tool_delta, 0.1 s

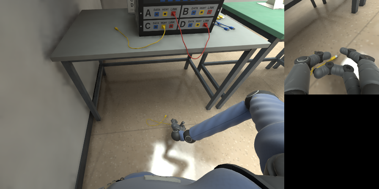R 327 1035 529, 31 64 70, 72 32 -61, 0, tips 0 -13 168, 15 34 178, -15 -25 119. Base. Head -7 49. Camera 1165, 0 76 65, 100 0 0

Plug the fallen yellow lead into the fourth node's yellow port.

R498495507499500501500t500500500i500500500m500500500 B500500500
